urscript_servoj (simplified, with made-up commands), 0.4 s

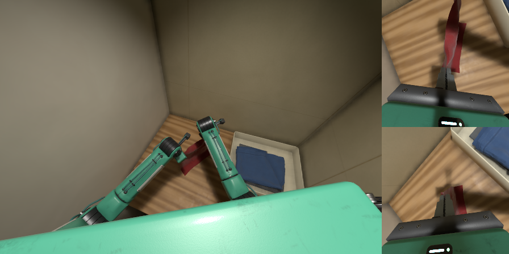R joints 14 -2 -13 91 -15 -90 75, 605 -189 182, 30 -21 -93, -87 -46 -18, 2. L joints 19 11 -50 99 16 -82 -11, 508 -14 180, 30 -21 -93, -87 -47 -17, 2. Torso joints 921. Base. Head -9 52. Camera 130 -11 905, 61 -9 -79, -15 -99 0
right: servoj([0.2458, -0.0380, -0.2300, 1.5904, -0.2575, -1.5767, 1.3135])
right: rq_move(250)
left: servoj([0.3397, 0.2004, -0.8751, 1.7307, 0.2823, -1.4270, -0.1964])
left: rq_move(250)
set_torso([0.921])
set_base([0.000, 0.000, 0.0000])
set_head([-0.1506, 0.9019])

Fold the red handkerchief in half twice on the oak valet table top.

right: servoj([0.3308, -0.0708, -0.2382, 1.3948, -0.2760, -1.5076, 1.3404])
right: rq_move(242)
left: servoj([0.3727, 0.2066, -0.8393, 1.6017, 0.3596, -1.3407, -0.2653])
left: rq_move(246)
set_base([0.000, 0.000, 0.0004])
set_head([-0.1488, 0.9048])
